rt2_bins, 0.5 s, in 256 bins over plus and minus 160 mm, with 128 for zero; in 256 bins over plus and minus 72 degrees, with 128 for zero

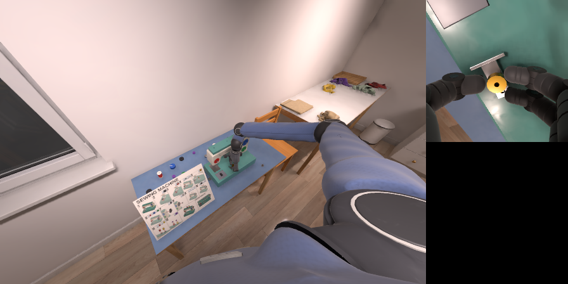R 689 -405 826, 2 -2 -100, 98 -22 2, 23, tips 0 -26 158, 15 18 160, -15 21 161. Base. Head -20 45. Camera 133 -37 1745, 66 -24 -71, -34 -94 0

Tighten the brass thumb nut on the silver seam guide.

0 129 127 128 127 130 216 215 128 131 127 128 127 128 128 128 128 128 128 128 128 128
